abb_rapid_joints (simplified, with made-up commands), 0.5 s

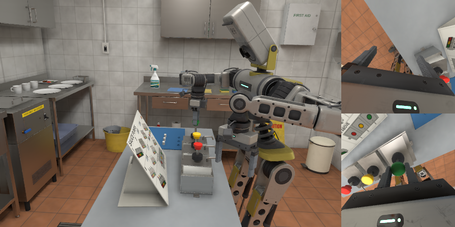R joints 83 37 -81 130 -91 97 120, 306 -100 220, 0 0 -100, -46 -89 0, 36. L joints 124 93 -118 126 -88 95 66, 310 380 233, 1 0 -100, 55 -84 0, 110. Torso joints 466. Base. Camera 629 1033 607, -16 -94 -29, -99 16 2
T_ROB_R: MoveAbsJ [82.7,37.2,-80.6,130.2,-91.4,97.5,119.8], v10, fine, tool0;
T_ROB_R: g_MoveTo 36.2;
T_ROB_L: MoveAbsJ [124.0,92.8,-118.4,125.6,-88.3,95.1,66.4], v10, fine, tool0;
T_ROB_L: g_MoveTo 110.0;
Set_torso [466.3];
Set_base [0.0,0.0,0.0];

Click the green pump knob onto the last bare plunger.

T_ROB_R: MoveAbsJ [80.2,37.3,-82.8,130.0,-95.4,95.8,119.3], v50, fine, tool0;
T_ROB_R: g_MoveTo 30.3;
Set_base [-0.1,0.0,0.0];
